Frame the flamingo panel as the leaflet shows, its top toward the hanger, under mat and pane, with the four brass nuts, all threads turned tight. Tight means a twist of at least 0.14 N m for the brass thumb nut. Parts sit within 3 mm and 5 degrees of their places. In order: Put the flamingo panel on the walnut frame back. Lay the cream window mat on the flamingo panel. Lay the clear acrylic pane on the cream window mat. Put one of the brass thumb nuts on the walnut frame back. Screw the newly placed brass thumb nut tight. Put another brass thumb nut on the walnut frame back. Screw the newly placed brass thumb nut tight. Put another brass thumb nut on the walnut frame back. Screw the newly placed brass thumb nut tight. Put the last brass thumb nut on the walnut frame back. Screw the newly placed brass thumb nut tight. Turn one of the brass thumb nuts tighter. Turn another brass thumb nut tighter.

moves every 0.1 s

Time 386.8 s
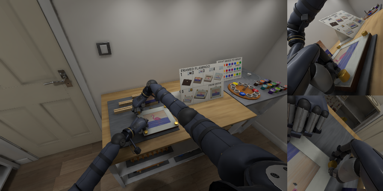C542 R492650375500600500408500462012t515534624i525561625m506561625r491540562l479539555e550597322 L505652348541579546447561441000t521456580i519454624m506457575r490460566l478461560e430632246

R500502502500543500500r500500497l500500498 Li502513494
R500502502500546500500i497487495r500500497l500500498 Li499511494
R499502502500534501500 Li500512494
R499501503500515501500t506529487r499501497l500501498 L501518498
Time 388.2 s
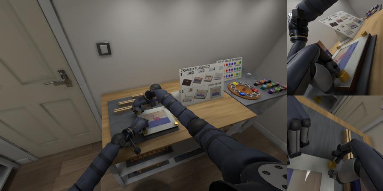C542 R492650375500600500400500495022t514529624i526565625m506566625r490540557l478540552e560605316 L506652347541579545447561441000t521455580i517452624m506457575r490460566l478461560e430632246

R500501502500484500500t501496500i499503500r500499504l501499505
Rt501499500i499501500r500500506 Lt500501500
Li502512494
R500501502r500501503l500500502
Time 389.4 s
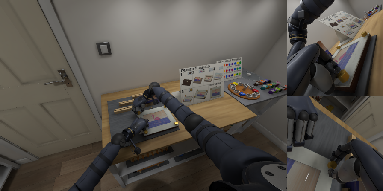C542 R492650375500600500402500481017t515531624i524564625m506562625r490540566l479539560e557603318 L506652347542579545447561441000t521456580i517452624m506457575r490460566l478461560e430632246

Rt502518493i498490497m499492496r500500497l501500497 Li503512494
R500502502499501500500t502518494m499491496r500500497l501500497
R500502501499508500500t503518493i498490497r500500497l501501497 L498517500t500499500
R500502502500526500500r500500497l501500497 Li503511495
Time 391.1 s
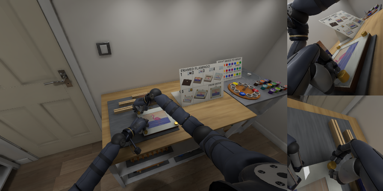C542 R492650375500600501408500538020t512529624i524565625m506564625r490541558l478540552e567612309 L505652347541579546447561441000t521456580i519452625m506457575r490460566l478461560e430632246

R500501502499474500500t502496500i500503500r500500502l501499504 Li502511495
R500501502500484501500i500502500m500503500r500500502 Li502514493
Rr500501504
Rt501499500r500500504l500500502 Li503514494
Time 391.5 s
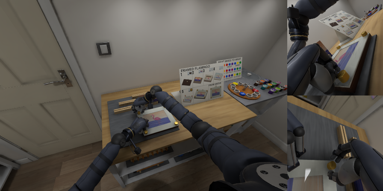C542 R492649375499600501402499519027t514526624i524568625m506568625r490541562l479539556e565608312 L506652347541579545447561441000t521456580i517453624m506457575r490460566l478461560e430632246

Li503513494
Rr499500502l500500502
Rr499500502l500500502 Li504514494
R501502501499500499500
hold
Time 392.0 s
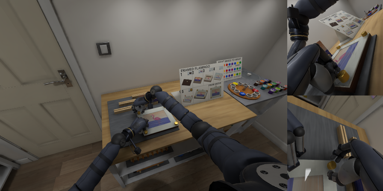C542 R492650375500600500402500519027t515526624i524568625m506568625r490541565l478539559e565608312 L506652347541579545447561441000t521456580i517453624m506457575r490460566l478461560e430632246

Rr500499501 Li503512494
hold
hold
R500503502t500504500i500496500m500496500 Li502512495
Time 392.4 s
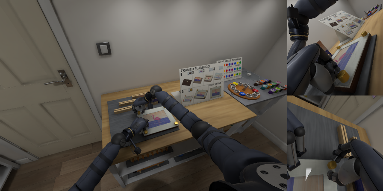C542 R492650375500600500402500519027t515526624i524568625m506568625r490540566l478539559e565608313 L506652347541579545447561441000t521456580i517453624m506457575r490460566l478461560e430632246

Li502511495
Ri500495500 Li502512495
R500502501t500503500i500495500m500496500 Li501514493
R500503502i500495500 Li503514493
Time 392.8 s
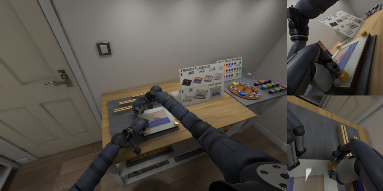C542 R492650375500600500402500519019t515530624i524564626m506564625r490540566l478539559e565608313 L506652347541579545447561441000t521456580i517452624m506457575r490460566l478461560e430632246

R500503502500501500500t500503501i499500500m500499501
R500503502t500503500m500502500 Li503514494
Rt501509497i499493498m500496498r500500499 Lt500499500i503513495
Rt502519493i498486496m500490496r500500497l501500497 Li503514494
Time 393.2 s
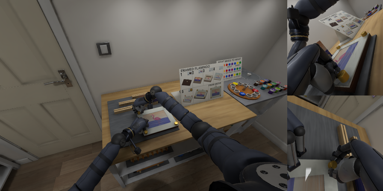C542 R492650375500600500402500520016t515532624i524563626m506563625r490540566l478539559e565609312 L506652347541579545447561441000t521456580i517453624m506457575r490460566l478461560e430632246

R500503502500503500500t503523491i498483495m500487495 Li503512494
R500502502500520500500t502519493i497486495m500491496r500500497
R500502502499538500500t503522491i497485494m499491496r500500497l501501498
R501502502500547500500t505525489i496484494m499489495l501501498e501520479 Li503514494
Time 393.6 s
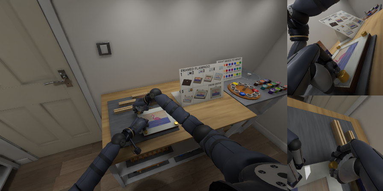C542 R492650375500600499411500546013t510533623i525560625m506562625r490540562l479540556e567612309 L506652347541579545447561441000t521455580i517452624m506457575r490460566l478461560e430632246

R501502504501546500500t509526489m499486494r500500497l500500498 Lt500501500
R502501506501530500500t512526489l500500498 L498517500i503514494
Rt512526489i496489495r500501497l500500498 Li503514494
R503501506500504499500t507526489i498493497m500483493l500501498 L498517500
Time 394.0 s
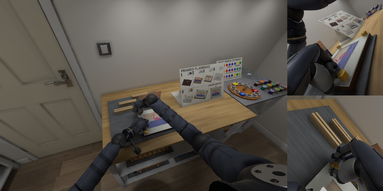C542 R491651375499600500439499579010t515534623i524555624m506563625r490540559l479540553e565618303 L506652347541579545447561441000t521456580i517452625m506457575r490460566l478461560e431632246

L498518500
Rm499484493r500501498l500501499
R503502505500503500500 L498517500
R503502505500519500500
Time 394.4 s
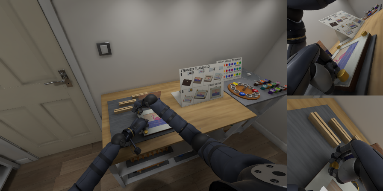C542 R491651375499600501441499581010t516534623i524556624m506563625r490541557l478541552e565618303 L506652347541579545447561441000t521456580i517452625m506457575r490460566l478461560e430632246

R503502505499536499500t503526489r500502499l500501499
R503502504499544499500
R504502504500542499500e475503499 Lt501500500
R505502504500527499500e488497505
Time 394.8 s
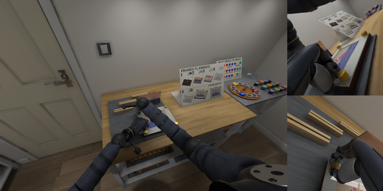C542 R491650375499600501492499600008t517536623i524554624m506564625r490543556l478542551e554621300 L506652347541579545447561441000t521456580i517452625m506457575r490460566l478461560e431632246

R506502504500511499500t502525489i498492497m499478490e497497504
R506502502i498491496m499482493
Li503513494
Rt496511495i497489496
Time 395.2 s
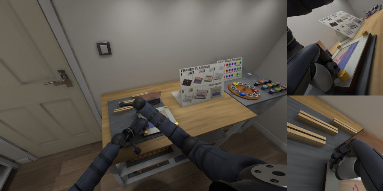C542 R491650375499600502501498600000t524549618i524555624m506561625r490543556l478542551e553621300 L506652347542579545447561441000t521456580i517452625m506457575r490460566l478461560e431632245

Rt495503499i498494498m500490495r500499502l501499502
R506502500499500499500t492488504i500504500m500499498r500499504
R507502500499496499500t491477506i501510501m500506500r500498508l501498507
R507501500499491499500t490475506i501511500m500507500r500499505l500498504
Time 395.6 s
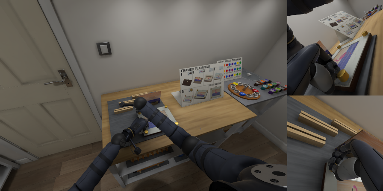C542 R491649376499600502496498600004t525545619i524563625m506564625r490541562l479540556e554620301 L506652347542579545447561441000t521456580i517452625m506457575r490460566l478461560e431632246

R507502500498480499500t488472506m500507500 Lt500499500i503513494
R506505502498472499500t487475504m500503500r500500502l500500502
R502502503500480500500t495492500i500501500 Li502513494
R500501502500492500500t501503499m500499500r500500502 Li502512495
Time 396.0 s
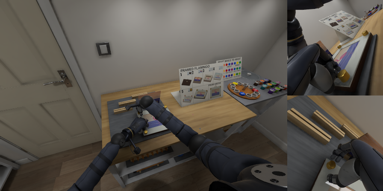C542 R493650375500600501468499595035t512519624i524569625m506569625r490541564l478540558e561619302 L505652348541579546447561441000t521455580i522452625m506457575r490460566l478461560e430631246

R498501501t503507499l500500501 Li501513494
Rt503505500r500499501 Lt500501500
Li503515494
Rl501499501 Lt500501500
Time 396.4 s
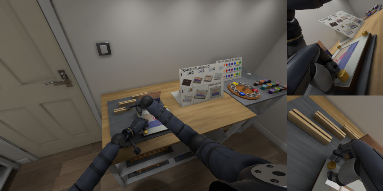C542 R492650375500600500468500595029t515525624i524569625m506568625r490540566l478540559e561619302 L506652347541579545447561441000t521456580i517452625m506457575r490460566l478461560e430631246

Rt500501500 Li503514494
R499501503 Li503513494
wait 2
Li503514494
Li503513494
Rt500504500i500496500m500496500
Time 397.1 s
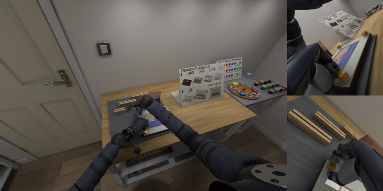C542 R492650376500600500468500595028t515525624i524569625m506568625r490540566l479539560e561619303 L506652347541579545447561441000t521456580i517452625m506457575r490460566l478461560e430632246

R500503501
Rt500504500i500496500m500496500 Li504515494
Rt500504500i500496500m500496500
R499503502i500496500m500496500 Li503514494
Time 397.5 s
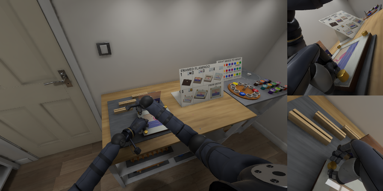C542 R492650376500600500468500595019t515529624i524564625m506563625r490540566l479539560e561619302 L506652347541579545447561441000t521456580i517452624m506457575r490460566l478461560e430632246

R499503502500501500500t500499500i500496500m500496500 Lt500499500i503513494
Rt500498500i500495500m500496500
Rt500501500i500499500m501500500
Rt501513497i499495498m500496498r500500499l500500499
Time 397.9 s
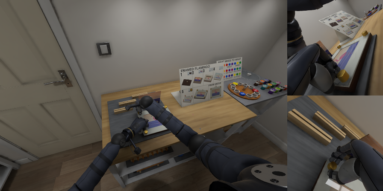C542 R492650376500600501468499595017t515528625i524560626m507561625r490540566l479539560e561619302 L506652347541579545447561441000t521455580i517452625m506457575r490460566l478461560e430632246

Rt503525492i498491496m499491495r500500497l500500497 Li503513494
R500503502500511500500t504531487i497486494m499486493l501500497
R500502502500530500500t504529488r500500497 Lt500501500
R499502502499544500500t505529488i497485494r500500497l501501497e469501501 Li502512494
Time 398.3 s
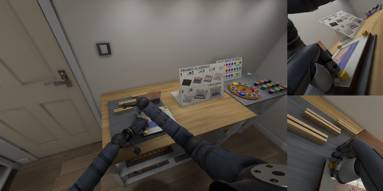C542 R492650375500600500496500600012t511533623i524559625m506560625r490540562l480539556e556620301 L506652347541579545447561441000t521456580i517452625m506457575r490460566l478461560e430632246

R500502503500549500500m499485493e465495507
R501502503500539499500t510528489i497487495r500500497l500500498 Li502512495
R502501502500519499500t514528489i497489496r500500497l500500498 Li501510496
Li503514494
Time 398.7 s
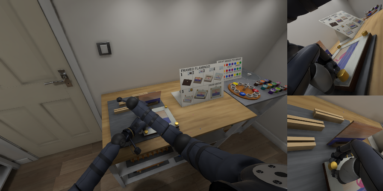C542 R493650376500600501539499592010t508533623i525558625m506559624r491540559l479540553e545619303 L506652347541579545447561441000t521456580i517451625m506457575r490460566l478461560e430632246

Rt516528488r499501498l500501498 Li502512495
Ri496487494
R499501502t508515496i498493498m500493497
Rt499500500i500499500m500499500r501499501l500499501
R499500502499498500500t500498500i500501500m500502500
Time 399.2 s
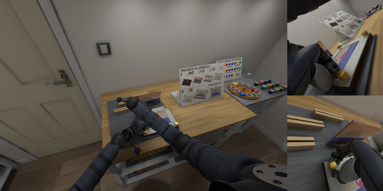C542 R492650376500600501539499592012t507532624i525559625m506560625r491540558l479540552e545619303 L506652347541579545447561441000t521456580i517451625m506457575r490460566l478461560e430632246

R499500502499494500500t500498500i500503500m500503500
R499500502500485500500t501497500i500503500m500504500
R499500501500474500500t503494500i500507500m500507500r500500502l501500502
R500501501499475500500t505494501i499507500m500506500r499500503l500500503
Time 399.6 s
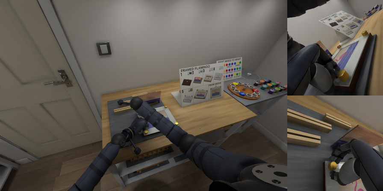C542 R492649376501600501512499599023t509527624i525565625m506566625r491539560l479539554e551619303 L506652347541579545447561441000t521456580i517451625m506457575r490460566l478461560e430632246

R501501502500487501500t505497501l500499503
R500502502500496501500t504499500r499501504l500500502 Li502512495
Rr500501504l500500502
Rt502500500 Lt501500500
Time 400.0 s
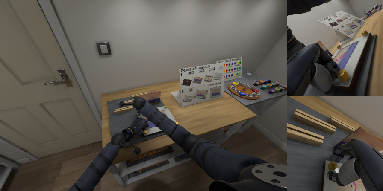C542 R492649375500600501505499600028t514525624i524568625m506569625r490540564l478539557e554619303 L506652347541579545447561441000t521456580i517451625m506457575r490460566l478461560e430632246

Rr500500502l500500502
Li502513494
R502502502r500500501l501500502
hold
Lt500499500i502511495
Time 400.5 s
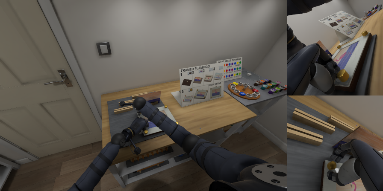C542 R492650375500600501505499600028t515525624i524568625m506569625r490540566l479539559e554619302 L506652347541579545447561441000t521456580i517451625m506457575r490460566l478461560e430631246

hold
hold
Rt500505500i500495500m500496500 Li501510496
R500502502
R500503502i499495500m500496500
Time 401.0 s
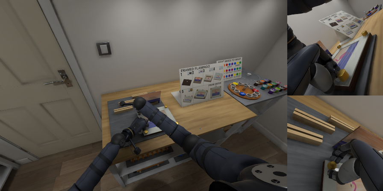C542 R492650375500600501505499600020t515529624i524564625m506565625r490540566l479539560e554619303 L506652347541579545447561441000t521455580i517450625m506457575r490460566l478461560e430632246

Rt500504500i499495500m500495500 Lt500501500i501511495
R500503502t500504500i500495500
R500503502499501500500t500499500i500500499m500495500
Ri500501500m500495500 Li503515494
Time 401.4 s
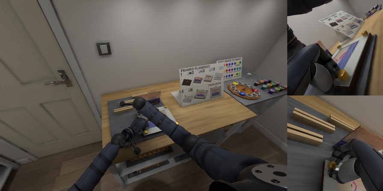C542 R492650375500600500506500600017t515530624i524562625m506561626r490540566l479539560e554619302 L506652347541579545447561441000t521456580i517450625m506457575r490460566l478461560e430632246

Rt501506498i499496499m500498499
Rt502518495i499490498m500494497r500500498l500500498 Li501511496
R500503502500503500500t503525492i498486496m500490495r500500497l500500497 Li503513494
R500502502500520500500t502522493i498488496 Li503514494
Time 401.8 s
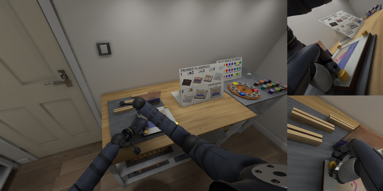C542 R492650376499600500511500599013t515532624i524560626m507559625r490540564l479539557e553619302 L506652347541579545447561441000t521456580i517451625m506457575r490460566l478461560e430632246

R500502502500538500500t503523492i497487495m499490495r500500497l501500497e463497501
R500502503500547499500t505526490i497486495m499488494r500500497 Li503513494
R500502502499546499500t508528488m499487493r500500497l501501498 Li503514494
R500502502500529499500t511529487i497486494m499487493r500500497l500500498
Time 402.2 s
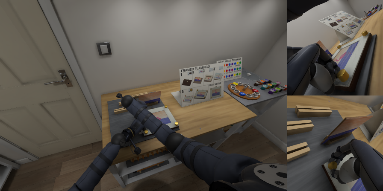C542 R492650376500600500568500573010t508534623i524558625m506560625r490540560l479540555e536617303 L506652347541579545447561441000t521456580i517451625m506457575r490460566l478461560e431632246

R501502501500511499500t513529488m499486493l500500498 Li503513494
Rr500501497l500500498 Li503514494
R502501502499500500500
R500501502500500500500t516528488m500485493l500501499 Li503513494
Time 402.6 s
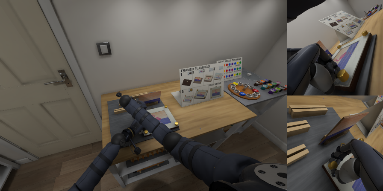C542 R492650375500600501571499570010t508534623i525558625m506560625r491541557l479540552e533616303 L506652347541579545447561441000t521456580i517452625m506457575r490460566l478461560e430632246

Rr499501499 Li503514494
Lt500499501
Rt516529487i496486494r499501499l500501499
Rt513525490i497488495m499487494r500501499
Rt506511497i498495498m500494497
Rt500499500i500501500m500501500r500499501l500499501 Lt500500499
Rt500498500i500502500m500502500r500499501
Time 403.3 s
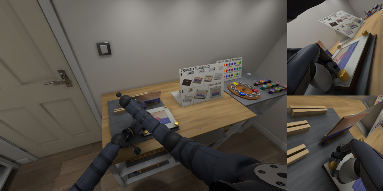C542 R492650375500600501571499571012t509533623i525559625m506561625r490542556l478541551e533616303 L506652347541579545447561441000t521455581i517452625m506457575r490460566l478461560e430632246

Rt500497500i500503500m500503500
Rt501497500i500504500m500504500 Lt500501500
Rt503490500i500511500m500510500r500500502l501500502
R500502501t505489501i499512500m500510500l501500503
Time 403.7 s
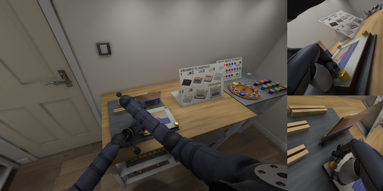C542 R492650376500600501571499570024t509527623i525565625m506567625r490541558l478540553e533616303 L506652347541579545447561441000t521456580i517452625m506457575r490460566l478461560e430632246

Rr500499506l500499503
Rt503496500r500499504l501498503
Rt502499500l501498503
Rr500500502l500500502
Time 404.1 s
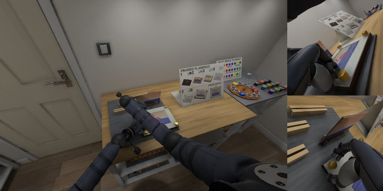C542 R492650375500600501571499570040t514519624i524574625m506574625r490540563l479538557e533616303 L506652347541579545447561441000t521456580i517452625m506457575r490460566l478461560e430632246

Rr500500502l500500502
Rm500501500r500500502
R500501502r500500502l500500501
R500496502499500500500l500501501
R501490503
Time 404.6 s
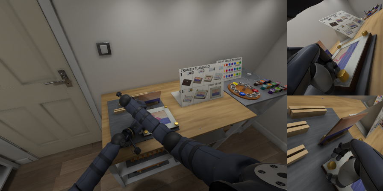C542 R492649375500600501571499570040t515519624i524574625m506575625r490540566l478539559e533616303 L506652347541579545447561441000t521456580i517452625m506457575r490460566l478461560e430632246

R500486504 Lt500500499
R499485506
R495482515 L498512500
R492479526e492474523 L498505499
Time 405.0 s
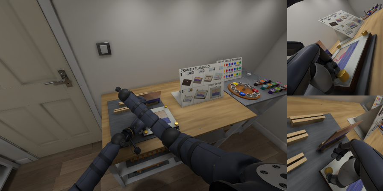C542 R491641379500600501571500570040t515519624i524574625m506575625r490540566l478539559e531612306 L506652347541580545447560441000t521456580i517452625m506457575r490460566l478461560e430632246

R489476533e492464529 L497497497
R489474535e491457530 L496488494t501500500
R489474532e489455526 L494478485t501500500i502509495
R490474531e487454522 L491471477t500499500i499497501
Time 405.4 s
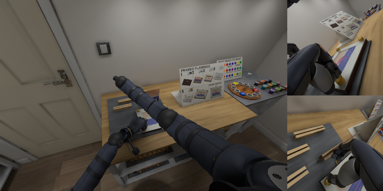C542 R487630393500600500572499570039t515519624i523571625m506575625r490540566l478539559e527595318 L503645342539581544446559440000t521457580i519464619m506457575r490460566l478461560e431633242

R492481524i501504501e488463514 L488469472i499495502e489503479
R494487517e490474507 L487468472i498491504e480499484
R496494510i501505501 L488470473i499493503e482498486
Ri503507501 L490473476i499495502
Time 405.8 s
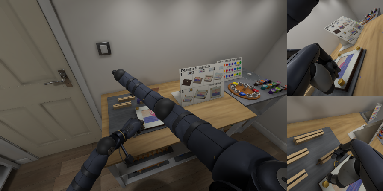C542 R485626399500600500572500570039t515519624i522571625m506575625r490540566l478539559e523583322 L498631330539581544446559440000t521456580i518454624m506457575r490460566l478461560e425633234

Ri503507501 L492479482
Ri503507501 L495487488
Ri503508501 L498494494
hold
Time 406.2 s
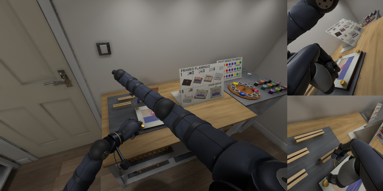C542 R485626399500600500572500570039t515519624i523572625m506575625r490540566l478539559e522583322 L496626325539581544446559440000t521456580i517452624m506457575r490460566l478461560e423633231

Ri503508500
Ri503509500
L500500501
Ri503510501
hold
L500500502
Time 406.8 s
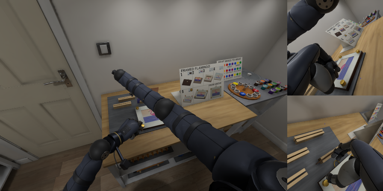C542 R485626399500600500572500570040t515519624i524574625m506575625r490540566l478539559e522583322 L497626325540581544446559440000t521456580i517452624m506457575r490460566l478461560e423633231

R500501502i503509501
hold
R500501502500499500500
hold
R500498501501498500500t500497500i502512500m500503500
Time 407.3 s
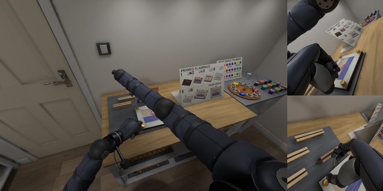C542 R485626398500600500571500570041t515519624i524574626m506575625r490540566l478539559e522583322 L497626325540581544446559440000t521456580i517452624m506457575r490460566l478461560e423633231

R499491497501495500500i502513500e512505503
R495487493500490500500e517505504
R490490491499483500500i500502500e518506504
R485493493500477500500i498493500
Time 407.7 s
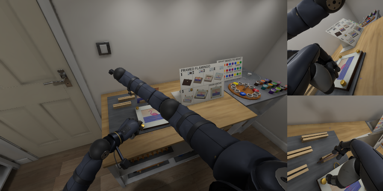C542 R482621396500600500557500583050t514516624i525585626m506577625r490540566l478539559e528585323 L496626325540581543446559440000t521456580i517452624m506457575r490460566l478461560e423633231

R482496498500474500500i498492500
R480500502500473500500i499494500
R480502504500473500500
R481504503500473500500
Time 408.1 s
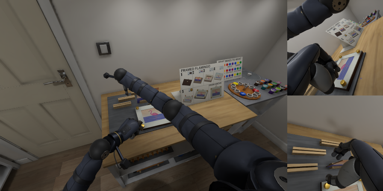C542 R473620396501600500520500598047t515516624i524578626m506578625r490540566l478539559e532586323 L497626325540581544446559440000t521456580i517452624m506457575r490460566l478461560e423633231

R481509503500472501500
R484518504500474501500
R489530505500479501500
R494540505500483500500
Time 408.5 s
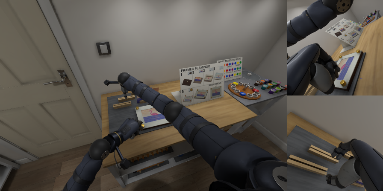C542 R467630398500600500484500599047t515516624i524578626m506578625r490540566l478539559e533589323 L497626325539581544446559440000t521456580i517452624m506457575r490460566l478461560e423633231

R498545504500488500500
R500542503500492501500
R500535502500494501500
R500526501
